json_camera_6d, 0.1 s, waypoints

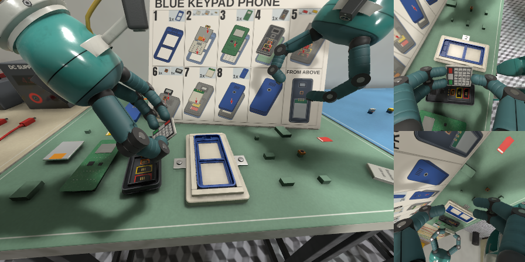R 174 -72 257, -40 76 51, 58 64 -50, 46, tips 0 -32 130, 12 31 131, -12 31 131. L -47 5 203, 55 59 59, 25 56 -79, 39, tips 0 28 129, 12 -28 130, -12 -28 130. Base. Head -21 34. Camera 189, 0 -83 -56
{"right": {"position": [0.174, -0.072, 0.257], "rotation": [0.708, -0.099, 0.700, 0.583, 0.641, -0.499], "gripper": 0.046, "thumb": [0.000, -0.032, 0.130], "index": [0.012, 0.031, 0.131], "middle": [-0.012, 0.031, 0.131]}, "left": {"position": [-0.047, 0.005, 0.203], "rotation": [0.799, -0.580, -0.159, 0.248, 0.558, -0.792], "gripper": 0.039, "thumb": [0.000, 0.028, 0.129], "index": [0.012, -0.028, 0.130], "middle": [-0.012, -0.028, 0.130]}, "base": [0.000, 0.000, 0.000], "head": [-0.364, 0.599]}

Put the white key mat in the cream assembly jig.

{"right": {"position": [0.114, -0.075, 0.243], "rotation": [0.778, 0.476, 0.409, 0.132, 0.513, -0.848], "gripper": 0.047, "thumb": [0.000, -0.033, 0.131], "index": [0.012, 0.031, 0.131], "middle": [-0.012, 0.031, 0.131]}, "left": {"position": [-0.057, -0.011, 0.199], "rotation": [0.610, -0.769, -0.191, 0.352, 0.479, -0.804], "gripper": 0.024, "thumb": [0.000, 0.026, 0.129], "index": [0.012, -0.027, 0.130], "middle": [-0.012, -0.026, 0.131]}, "base": [0.000, 0.000, 0.000], "head": [-0.364, 0.595]}
